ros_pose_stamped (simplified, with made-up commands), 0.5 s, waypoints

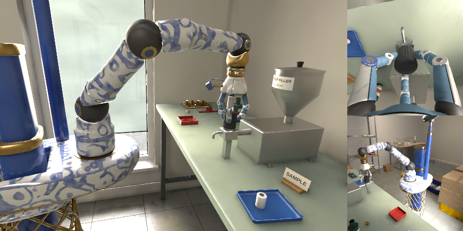R 513 -209 169, 0 1 -100, 76 64 1, 39, tips 0 -26 146, 25 14 146, -24 13 146. Base. Camera 16 -754 396, 42 86 -30, 90 -43 2
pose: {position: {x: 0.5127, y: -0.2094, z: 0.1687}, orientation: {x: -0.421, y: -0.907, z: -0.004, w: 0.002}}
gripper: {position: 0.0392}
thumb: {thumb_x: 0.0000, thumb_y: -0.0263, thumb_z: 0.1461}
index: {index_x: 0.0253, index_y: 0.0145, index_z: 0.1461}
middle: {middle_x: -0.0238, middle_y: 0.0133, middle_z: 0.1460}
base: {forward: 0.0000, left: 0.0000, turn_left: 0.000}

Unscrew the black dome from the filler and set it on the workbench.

pose: {position: {x: 0.5130, y: -0.2068, z: 0.1694}, orientation: {x: 0.133, y: -0.991, z: -0.008, w: 0.000}}
gripper: {position: 0.0242}
thumb: {thumb_x: 0.0000, thumb_y: 0.0035, thumb_z: 0.1303}
index: {index_x: -0.0093, index_y: -0.0078, index_z: 0.1229}
middle: {middle_x: 0.0136, middle_y: -0.0043, middle_z: 0.1211}
base: {forward: 0.0000, left: -0.0001, turn_left: 0.000}
